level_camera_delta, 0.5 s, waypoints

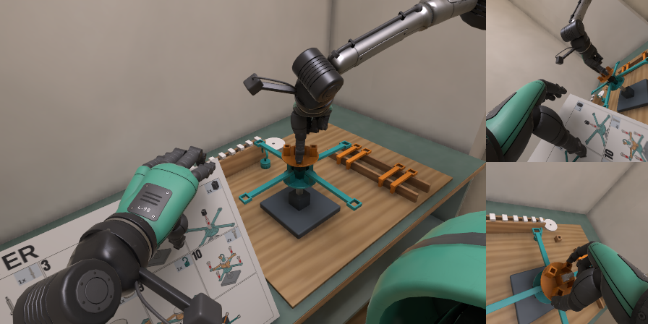R 89 368 570, -6 100 1, 18 0 98, 45, tips 15 5 124, 15 85 125, 7 45 63, -10 42 56, -22 42 51. L -100 299 334, 1 74 67, -38 62 -68, 96, tips 15 12 123, 21 -106 124, 4 -106 125, -13 -107 122, -28 -104 102. Base. Camera 565, -5 57 82, 100 9 0

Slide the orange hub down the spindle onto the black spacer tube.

R501505500500500500485t501517499i501483499m500499501r499499501l501499501 L500500500 B500500500
